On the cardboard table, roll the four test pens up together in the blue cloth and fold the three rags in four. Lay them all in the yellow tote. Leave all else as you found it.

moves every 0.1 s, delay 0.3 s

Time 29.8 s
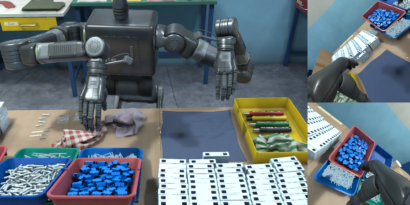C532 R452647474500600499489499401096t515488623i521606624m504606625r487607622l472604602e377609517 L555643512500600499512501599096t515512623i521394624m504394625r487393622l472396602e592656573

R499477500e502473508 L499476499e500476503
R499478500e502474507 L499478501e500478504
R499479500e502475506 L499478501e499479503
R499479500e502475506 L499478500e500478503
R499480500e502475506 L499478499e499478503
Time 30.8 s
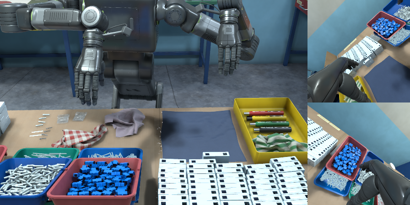C532 R452625474500600499489499401096t515488623i521606624m504606625r487607622l472604602e379581524 L555621511500600500512500599096t515512623i521394624m504394625r487393622l472396602e592631575

hold
hold
hold
B500501500
B497505501
B492513503
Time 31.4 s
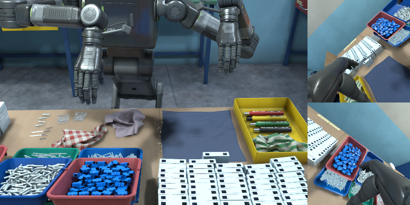C532 R452626473500600500489500401096t515488623i521606624m504606625r487607622l472604602e379580525 L555622511500600500512500599096t515512623i521394624m504394625r487393622l472396602e592631575

B485522505
B480531508
B475539509
B471545511
B467551512
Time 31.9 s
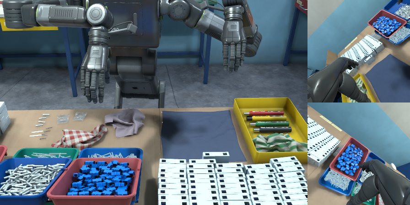C532 R461626477500600500490501401096t515488623i521606624m504606625r487607622l472604602e389580528 L564621516501600501511499599096t515512623i521394624m504394625r487393622l472396602e601631581

B464555513
B462558513
B461559514
B461559515
B463557514
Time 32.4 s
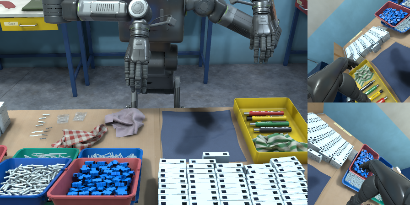C532 R496626492500600500494500400096t515488623i521606624m504606625r487607622l472604602e420580539 L597622535500600500506499600096t515512623i521394624m504394625r487393622l472396602e630631601

L497498500 B464556513
B467551512
B470545511
B475538509
B480531507
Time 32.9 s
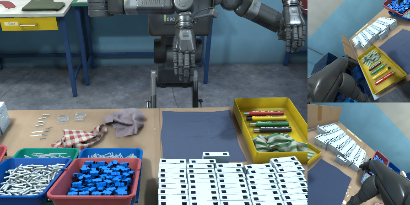C532 R536625511499600500500500400096t515488623i521606624m504606625r487607622l472604602e454580553 L634622560500600500501500600096t515512623i521394624m504394625r487393622l472396602e661630625

R497500498 B486523506
B491514504
hold
hold
hold
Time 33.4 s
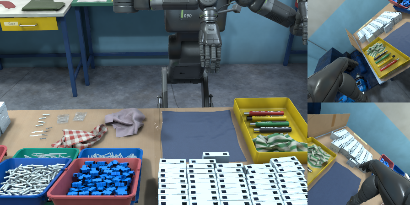C532 R551625520499600500502500400096t515488623i521606624m504606625r487607622l472604602e471580560 L648621571500600500499500600096t515512623i521394624m504394625r487393622l472396602e676630638

hold
hold
hold
hold
hold
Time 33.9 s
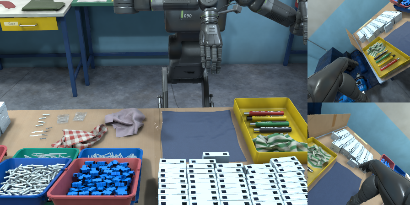C532 R550626519500600500502500400096t515488623i521606624m504606625r487607622l472604602e472580560 L648621570500600500499500600096t515512623i521394624m504394625r487393622l472396602e676631638

hold
hold
R497500501 L498500500m500501500r500501500
R488503504500499500500t500506501i500494501m500494500r500494500l500496502 L493508496501500500500t500494501i500506501m500506500r500506500l500504502e502496506
R476507506t500511501i500489501m500488500r500488500l500491504 L487516491t500489501i500511501m500512500r500512500l500509504e504491510
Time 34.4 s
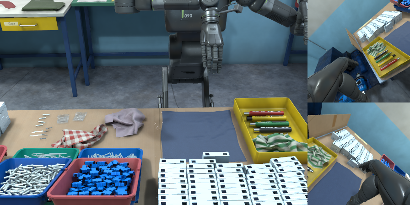C532 R550625519500600500502500400096t515488623i521606624m504606625r487607622l472604602e472580560 L648621570500600500499500600096t515512623i521394624m504394625r487393622l472396602e676631638

R469509508500498500500t500511501i500488501m500488500r500488500 L483520488502500500500t500488501i500512501m500512500r500512500
R468509508t500512500i500488500m500488500r500488500 L483520488502500500500t500487500i500512500m500512500r500512500
R469509508500498500500t500512500i500489500m500488500r500488500l501494503 L484519487t500488500i500511500m500512500r500512500l501506503
R470509508500498500500t500512500i500489500m500488500r500488500l501490503 L484520487501500500500t500488500i500511500m500512500r500512500l501510503
R471509508500498500500t500512500i500489500m500488500r500488500l501485502 L484520487502500500500t500488500i500511500m500512500r500512500l501515502
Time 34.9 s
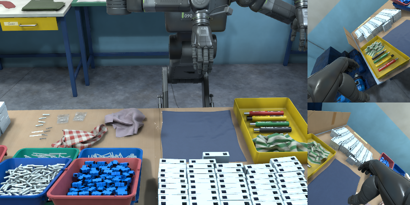C532 R538629523500600500504500400072t515503624i521589626m504591625r488591622l472595606e460582564 L641630566500600504499496600071t515496624i521411626m504410625r488409622l472405606e678627640

R470509507500498500500t500501500i500498500m500497500r500495500l500490501 L484520488t500489500i500511500m500512500r500512500l500514501
R469509508500498500500t501511499i500495499m500497499r500495500l500493500 L484520488501500500500t500490500i500510500m500510500r500507500l500512500
R469509508501498500500t500499500i500497500m500498500r500498500l500498500 L483520488501500500500t500497500i500506500m500505500r500505500l500505500
R470509508501498500500t500503500i500495500m500495500r500496500l500497500 L484520487502500500500t500498500i500504500m500503500r500503500l500504500
R470509507500498500500t500502500i500499500m500500501r500498500 L484520487t500499500i500503500
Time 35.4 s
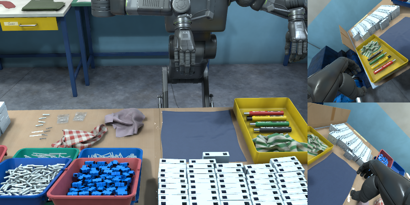C532 R523635527500600500508500400047t516517624i521578625m504579625r488578622l473579609e445586571 L634642559500600507499493600037t515480624i521427626m504428625r488426622l473425609e680621637

R470510508t501522496i500490498m500496499 L484520488502500500500t501487497i500508498m500504499
R470509508500498500500t500501500i500499500m500498500l500499500 L483520488t500498500i500501500m500501500
R469509508t500507499i500495500m500495499 L484521488502500500500i500498500m500499500
R469509508500498500500t499491502i500504501m500500501 L483521488
R470509508500498500500m500501500 L484520488502500500500i500498500m500499500
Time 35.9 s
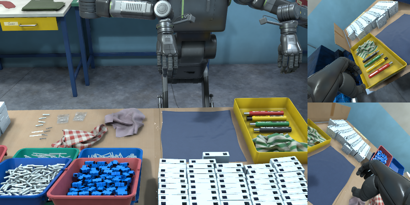C532 R510639530500600500511500401029t516528623i521570624m504575625r488575622l473577609e432590582 L627651554500600510499490599025t516472623i521434625m504431625r488429622l473427609e678624628

R471509507500498500500 L484520488i500499500
R472509507500498500500 L485521489502500500500
R472510507 L487523490
R474510506500499500500 L491526491
R477510505500498500500 L493528493
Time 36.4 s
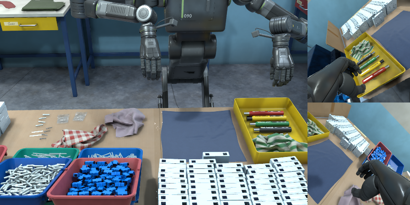C532 R493645535500600500515500401040t515520625i521574625m504575625r488575622l473577609e421593596 L618664547500599514499486599032t515477624i521430625m504430625r488429622l473427609e670636619

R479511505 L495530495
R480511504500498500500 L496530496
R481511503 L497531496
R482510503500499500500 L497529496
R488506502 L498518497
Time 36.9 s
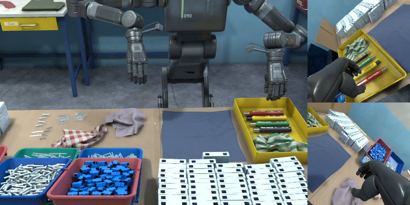C532 R483650537500600500517500402040t515520625i521574625m504575625r488575622l473577609e414596609 L615677544500599514499486599032t515477624i521430625m504430625r488429622l473427609e666643619

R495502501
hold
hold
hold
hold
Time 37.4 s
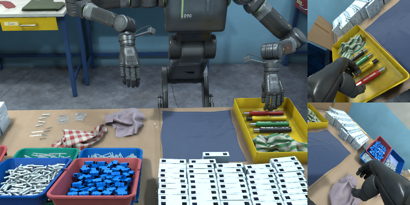C532 R477653538500600500518500402040t515520625i521574625m504575625r488575622l473577609e413596613 L614685543500599514499486599032t515477624i521430625m504430625r488429622l473427609e663646620

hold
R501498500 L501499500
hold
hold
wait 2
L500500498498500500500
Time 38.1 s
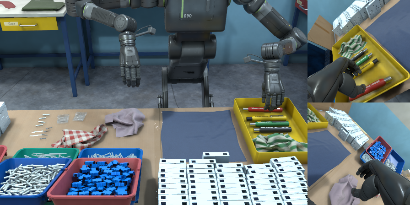C532 R478653538500600500518500402040t515520625i521574625m504575625r488575622l473577609e413596613 L614685543500599514499486599032t515477624i521430625m504430625r488429622l473427609e664646621

L500501496496500500500
L500501495495500500500
L500501495496500500500
L500501495496500500500
L501502495496500500500
L501502495495500500500
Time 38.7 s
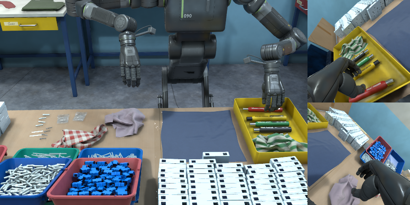C532 R478653538500600500518500402040t515520625i521574625m504575625r488575622l473577609e413596613 L614686541500600508499492600032t515477624i521430625m504430625r488429622l473427609e663646622

L501502495495499500500
L500502495495499500500
L500503495496500500500
L500503496496500500500
L501502496495500500500
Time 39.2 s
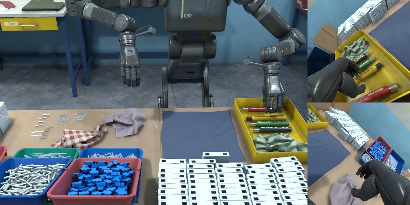C532 R478653538500600500518500402040t515520625i521574625m504575625r488575622l473577609e413596613 L614687538500600500498500600032t515477624i521430625m504430625r488429622l473427609e663648623

L500502496496500500500
L500504497497500500500
L500506498
L501506498
L500505498499500500500
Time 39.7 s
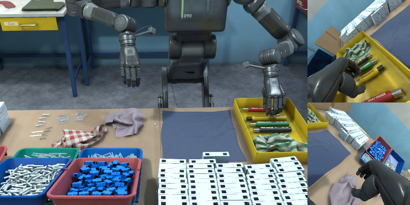C532 R478653538500600500518500402040t515520625i521574625m504575625r488575622l473577609e413596613 L614689536500600493499507600032t515477624i521430625m504430625r488429622l473427609e662649625

L500505499
L500505499
L501505499
L500506500
L500506500
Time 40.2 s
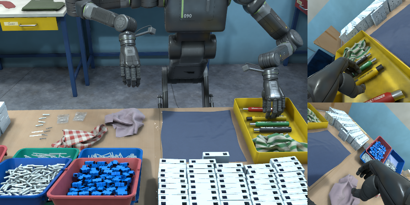C532 R478653538500600500518500402040t515520625i521574625m504575625r488575622l473577609e413596613 L614692535500600492498508600032t515477624i521430625m504430625r488429622l473427609e661650626

L500506500
L500505500
L500505500
L500504500
hold
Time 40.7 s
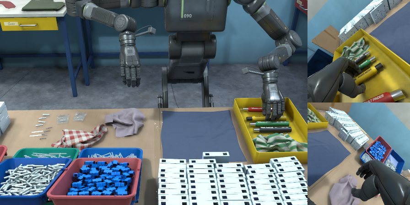C532 R478653538500600500518500402040t515520625i521574625m504575625r488575622l473577609e413596613 L614695534500600492499508600032t515477624i521430625m504430625r488429622l473427609e661651626

hold
L501501499t500496500i500503500m500502500r500503500l500503500
L501501497t500495500i500505500m500504500r500505500l500505500
Lt500495500r500505500l500505500
Lt500495500i500505500m500504501r500505500l500505500
Lt500495500i500505500m500503501r500505500l500505500
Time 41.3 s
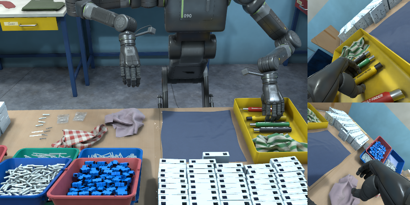C532 R478653538500600500518500402040t515520625i521574625m504575625r488575622l473577609e413596613 L614696534500600491499509600029t515475624i521431625m504431625r488430622l473429609e660651626

Lt500499500i500501500m500499501r500505500l500505500
Lt500493498i500502499m500500499r500501500
Lt501486496i500505498m500502499r500502499
Lt501482494i500508497m500503498r500503499
hold
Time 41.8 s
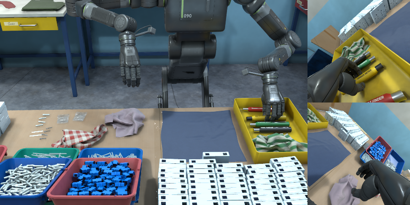C532 R478653538500600500518500402040t515520625i521574625m504575625r488575622l473577609e413596613 L614696534500600491499509600022t515472625i521436625m504435625r487437622l472437609e660651626

Lt501483495i499510498m500504499l500501500
Li499510497
Lt500484495
L501499500
L500488500
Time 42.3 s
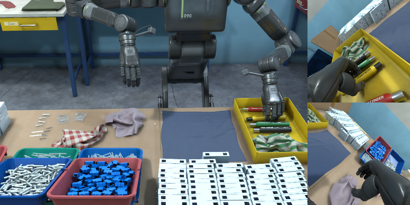C532 R478653538500600500518500402040t515520625i521574625m504575625r488575622l473577609e413596613 L614696534500600491499509600019t516470624i521435625m504436625r487437622l472438609e660651626

L500477499
L500469499
L500469500
L499469500e507489491
L496471499
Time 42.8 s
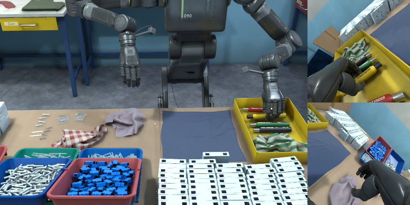C532 R478653538500600500518500402040t515520625i521574625m504575625r488575622l473577609e413596613 L614690534500600492498508600019t516470624i521436625m504436625r487437622l472438609e661650624

R500500500 L489476498
L481482496
L469489493
L460494491t499484495m500504498
L455497491
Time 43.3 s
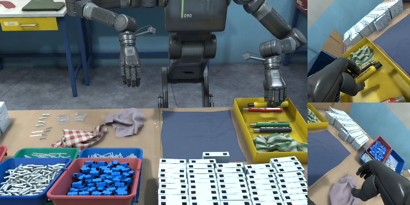C532 R478653538500600500518500402040t515520625i521574625m504575625r488575622l473577609e413596613 L611676533500600492498508600019t516470624i521436625m504436625r487437622l472438609e661648618

L454497490
L455497490
L455498491
L454499491
L454500491
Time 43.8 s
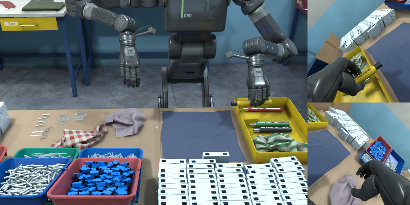C532 R477653538500600500518500402040t515520625i521574625m504575625r488575622l473577609e413596613 L590674529500600492498508600019t516470624i521436625m504436625r487437622l472438609e644656604

L455503492
L456507493e466503484
L457511494e467502487
L458512493e466502489
L459513494t498484495r501503499e466502492
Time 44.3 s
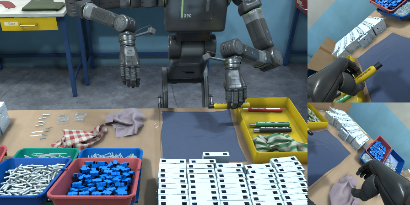C532 R477653538500600500518500402040t515520625i521574625m504575625r488575622l473577609e413596613 L566675525500600492498508600019t516470624i521436625m504436625r487437622l472438609e624659594

L463514495e469501494
L472517496
L483522498
L493526500
L498525501
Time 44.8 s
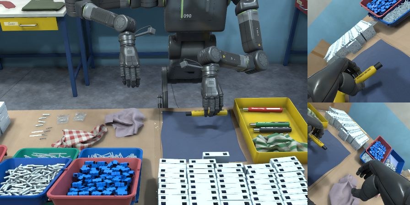C532 R477653538500600500518500402040t515520625i521574625m504575625r488575622l473577609e413596613 L545682521500600492498508600019t515470624i521436625m504436625r488437622l472438609e608659590

L501514500
L501505501
hold
L501499501
hold
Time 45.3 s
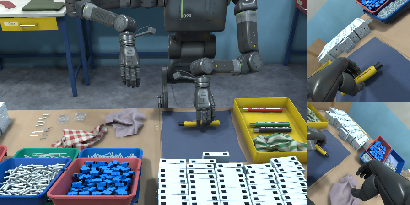C532 R477653538500600500518500402040t515520625i521574625m504575625r488575622l473577609e413596613 L542693521500600492498508600019t515470624i521436625m504436625r488437622l472438609e606662593

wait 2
L501500500
L501501500
L501502501
L501503501
L501503501
L501503501
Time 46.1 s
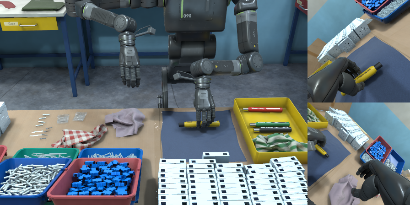C532 R477653538500600500518500402040t515520625i521574625m504575625r488575622l473577609e413596613 L542694521500600492498508600019t515470624i521436625m504436625r488437622l472438609e606662593

L500502501
L501502501
L501502501
L501503501
L501503500
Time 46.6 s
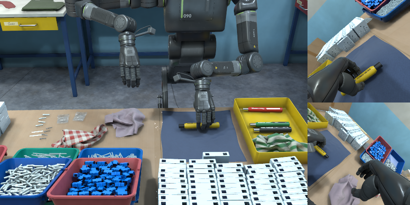C532 R477653538500600500518500402040t515520625i521574625m504575625r488575622l473577609e413596613 L542695521500600492498508600019t515470624i521436625m504436625r488437622l472438609e606662594

L501502500
L501501501
L501499501
hold
hold
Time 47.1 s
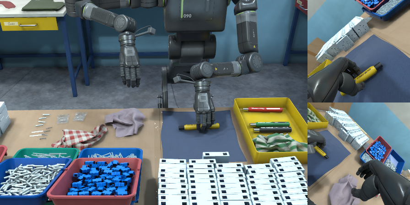C532 R477653538500600500518500402040t515520625i521574625m504575625r488575622l473577609e413596613 L542697521500600492498508600019t515470624i521436625m504436625r488437622l472438609e606663594

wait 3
Lt499489497i500506499m501503499r500502499
Lt500497500i500502500m500501500r500501500
Lt500501500i500499500m500499500r500499500l500499500
Lt500501500i500499500m500498500r500498500l500498500
Lt500501500i500498500m500498500r500497500l500497500
Lt500502500i500498500m500497500r500497500l500497500
Lt500504500i500496500m500497500r500496500l500496500
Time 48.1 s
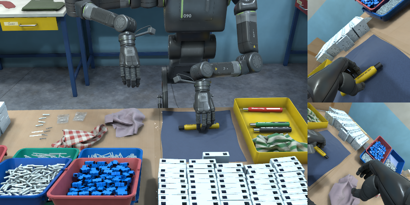C532 R477653538500600500518500402040t515520625i521574625m504575625r488575622l473577609e413596613 L542697521500600492498508600023t515472625i521434625m504435625r488436622l472438609e606663594

Lt500504500r500496500l500496500
Li500498500m500498500r500496500l500492500
Ll500494500
hold
hold
